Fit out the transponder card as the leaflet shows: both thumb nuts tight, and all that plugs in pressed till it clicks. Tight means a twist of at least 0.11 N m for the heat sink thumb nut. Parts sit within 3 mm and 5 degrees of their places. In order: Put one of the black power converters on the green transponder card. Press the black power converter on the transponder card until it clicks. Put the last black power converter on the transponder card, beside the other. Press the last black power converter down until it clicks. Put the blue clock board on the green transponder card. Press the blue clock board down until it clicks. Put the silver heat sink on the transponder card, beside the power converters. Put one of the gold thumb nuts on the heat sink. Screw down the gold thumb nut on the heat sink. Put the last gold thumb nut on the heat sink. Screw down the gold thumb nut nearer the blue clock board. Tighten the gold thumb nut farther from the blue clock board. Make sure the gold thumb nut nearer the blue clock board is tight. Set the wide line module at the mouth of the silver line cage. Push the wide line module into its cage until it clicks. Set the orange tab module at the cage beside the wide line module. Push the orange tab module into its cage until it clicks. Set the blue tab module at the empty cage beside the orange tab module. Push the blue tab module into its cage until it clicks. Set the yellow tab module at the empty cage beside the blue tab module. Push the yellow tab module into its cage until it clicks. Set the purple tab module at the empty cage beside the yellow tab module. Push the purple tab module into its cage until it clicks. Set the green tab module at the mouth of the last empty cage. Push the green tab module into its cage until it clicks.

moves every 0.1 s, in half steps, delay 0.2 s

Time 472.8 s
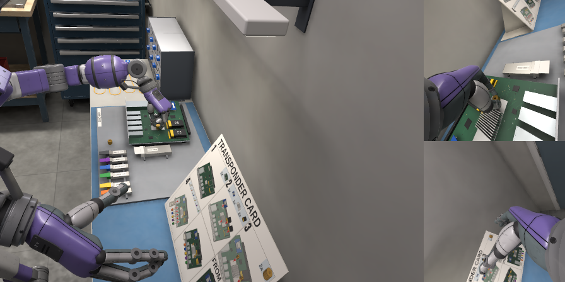C538 R485600330572527564557530423096t515488623i521606624m504606625r487607622e416636274 L471690514500600500410500544004t515467624i516440624m507456564r490457556e379648511

L500500497500406500500t501500500e470514501
L500500500500402500500
L502500501500398500500e515532486
L500500503500394500500
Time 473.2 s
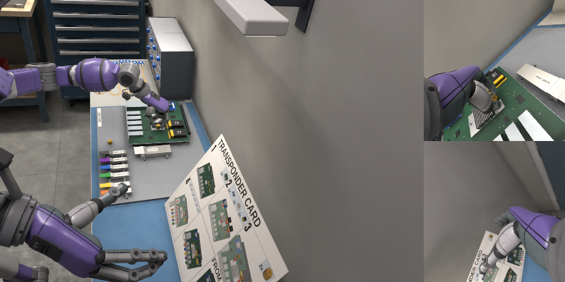C538 R485600330572527564557530423096t515488623i521606624m504606625r487607622e416636274 L471690514499600500402499478006t516468624i516438624m507456564r490457556e373650512

L499502502500390500500t499503501i499498501m499500511r500503510
L500500500500396500500t500494499i500504499m499500510r500503509e569526468
L500498500500436500500t501485495i502513496m500500505r500501505
L500498500502474501500t500502500i500499500m500500502r500500503
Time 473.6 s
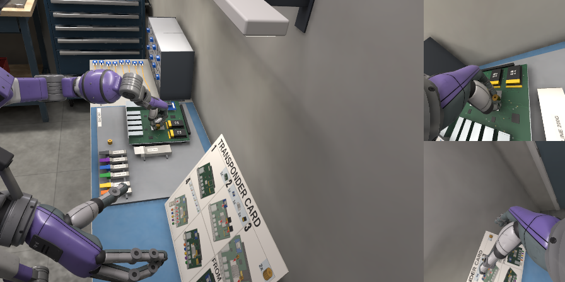C538 R485600330572527564557530423096t515488623i521606624m504606625r487607622e416636274 L471690514500600499445500416006t515468624i515437625m506457572r490460563e384657506

Lt499505501i499496501
Lt499506501m500500502
Lt499503501
Lt500501500
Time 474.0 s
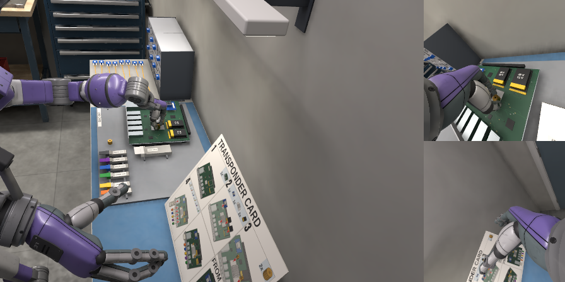C538 R485600330572527564557530423096t515488623i521606624m504606625r487607622e416636274 L471690515500600500455500410008t515470624i515437625m506457574r490460566e386657505

L500502500500502500500t500498500i500501500
Lt501483495i502514496m500500499r500500499
L500500500500502500500t500497500i500501500m499500500r500500501
L503500500500504500500t501490497i501508497r500500499
L503500500500526500500t504469485i506529485m500500498r500499498
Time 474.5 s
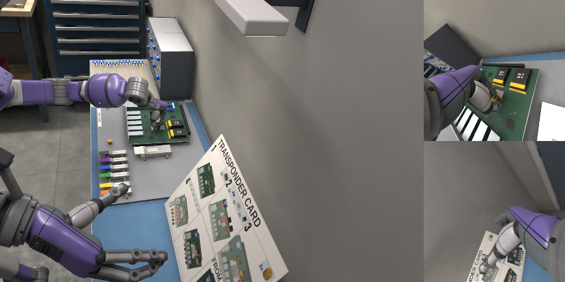C538 R485600330572527564557530423096t515488623i521606624m504606625r487607622e416636274 L471690515500600500455500411002t515466623i516440624m507457574r490460566e386657505

L500500500500564500500t508452468i511544468m500500497r500500497
L500500500500592500500t509451465i511545465r500500497
L500500500500606500500i511545466m500500497r500500497
L502498501498606499500t509455470i511544469m500500497r500500497
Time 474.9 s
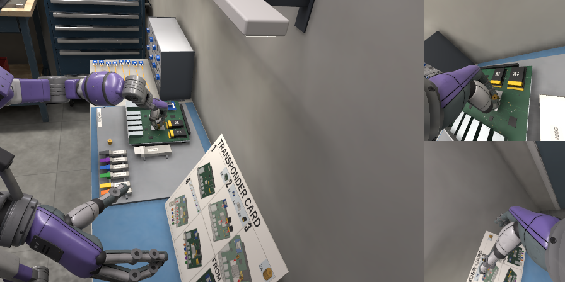C538 R485600330572527564557530424096t515488623i521606624m504606625r487607622e416636274 L471690514500600500429500430000t514464623i516441624m506456572r490460564e378654509

L503498502498598499500t508458473i510544471m500500497r500500497e484466516
L504498501498596499500t508462477i509541475m500500497r500499497
L504498501498594499500t507464480i508537479m500500497
L504498501498592499500t506468483i507534482m500500497r500499497
